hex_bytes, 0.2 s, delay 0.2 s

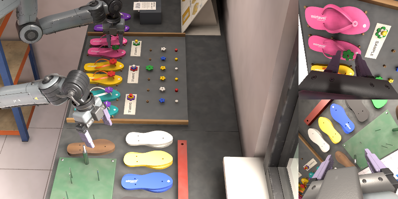R -182 1075 982, 24 97 -5, -49 8 -87, 94. L -174 1209 1655, 0 100 -1, 100 0 -4, 43. Base. Camera 2080, -1 69 73, 100 1 0

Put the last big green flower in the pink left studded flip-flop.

8008008008008008000007139457D88008008008BA800800800
